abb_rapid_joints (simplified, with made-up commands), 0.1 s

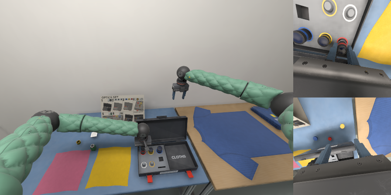R joints 84 41 -85 89 -95 90 -140, 880 -233 353, 0 0 -100, 12 -99 0, 69. L joints 70 33 -103 112 64 -75 91, 608 38 79, 0 0 -100, -13 99 0, 29. Torso joints 857. Base. Camera 156 0 835, 83 2 -56, 2 -100 0
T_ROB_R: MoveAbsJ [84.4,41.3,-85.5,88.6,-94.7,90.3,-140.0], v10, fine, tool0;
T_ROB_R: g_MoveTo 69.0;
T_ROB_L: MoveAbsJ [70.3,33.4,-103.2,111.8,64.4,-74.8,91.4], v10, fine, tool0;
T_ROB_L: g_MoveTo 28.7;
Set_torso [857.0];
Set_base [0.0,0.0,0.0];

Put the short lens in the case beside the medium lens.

T_ROB_L: MoveAbsJ [69.7,33.5,-103.3,111.5,63.4,-74.1,91.4], v50, fine, tool0;
T_ROB_L: g_MoveTo 17.8;
